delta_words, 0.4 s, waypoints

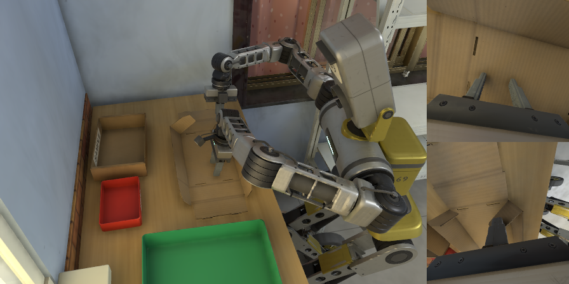R 12 869 1046, -6 96 -28, 98 12 18, 0. L -3 924 855, -21 98 -4, -18 0 98, 50. Base. Camera 940, -1 69 73, 100 1 0

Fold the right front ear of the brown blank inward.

R right 28 down 13 near 26 tipright 2 open 1 L right 1 down 8 near 1 tipaway 0 open 1 B500500500
